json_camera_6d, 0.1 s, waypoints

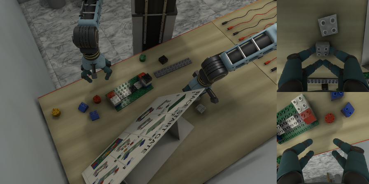R -165 -69 846, 0 48 88, -98 16 -9, 50, tips 18 -33 131, 19 33 131, -19 33 131, -19 -33 131. L 231 5 876, -7 36 93, -88 41 -23, 26, tips 18 20 130, 19 -22 131, -19 -7 126, -19 7 126. Base. Camera 792, 0 -48 -88
{"right": {"position": [-0.165, -0.069, 0.846], "rotation": [0.181, 0.863, -0.471, -0.983, 0.157, -0.091], "gripper": 0.050, "thumb": [0.018, -0.033, 0.131], "index": [0.019, 0.033, 0.131], "middle": [-0.019, 0.033, 0.131], "ring": [-0.019, -0.033, 0.131]}, "left": {"position": [0.231, 0.005, 0.876], "rotation": [0.462, 0.837, -0.292, -0.884, 0.408, -0.230], "gripper": 0.026, "thumb": [0.018, 0.020, 0.130], "index": [0.019, -0.022, 0.131], "middle": [-0.019, -0.007, 0.126], "ring": [-0.019, 0.007, 0.126]}, "base": [0.000, 0.000, 0.000]}

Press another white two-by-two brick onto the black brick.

{"right": {"position": [-0.166, -0.069, 0.846], "rotation": [0.181, 0.863, -0.471, -0.983, 0.157, -0.091], "gripper": 0.050, "thumb": [0.018, -0.033, 0.131], "index": [0.019, 0.034, 0.131], "middle": [-0.019, 0.031, 0.131], "ring": [-0.019, -0.033, 0.131]}, "left": {"position": [0.198, -0.022, 0.849], "rotation": [0.462, 0.837, -0.291, -0.884, 0.408, -0.230], "gripper": 0.011, "thumb": [0.018, -0.007, 0.118], "index": [0.019, 0.019, 0.108], "middle": [-0.019, 0.015, 0.112], "ring": [-0.019, -0.015, 0.112]}, "base": [0.000, 0.000, 0.000]}
